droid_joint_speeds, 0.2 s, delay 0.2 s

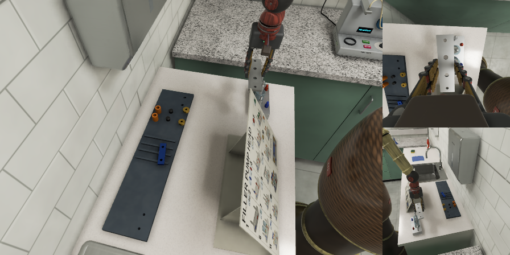R joints 24 14 34 100 -11 28 64, 498 -240 188, 3 -11 -99, -98 -19 -1, 44. Torso joints 434. Base. Camera 480 479 779, 21 -56 -81, -94 -33 -1

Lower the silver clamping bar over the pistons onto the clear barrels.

[0.05, 0.01, 0.04, 0.02, -0.03, -0.08, -0.02, 0.73, 0.000, 0.000, 0.000, 0.00]
